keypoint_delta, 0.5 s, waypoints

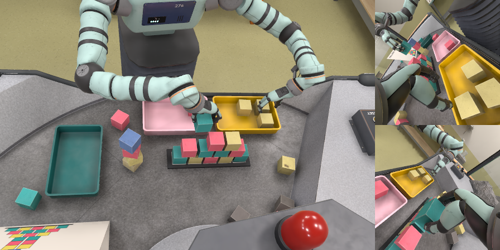R 156 803 533, -1 100 1, 99 1 15, 45, tips 12 10 104, 18 67 105, 3 68 105. L 426 891 668, 0 100 -4, 95 1 30, 58, tips 13 -4 105, 18 -75 105, 3 -74 105. Base. Camera 1031, 11 84 53, 99 -13 0

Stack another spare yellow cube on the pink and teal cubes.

R587501480516500502487499493t501517498i500489499m500495499 L529553504507499490491501527t500501500i500500499m500501500 B500500500
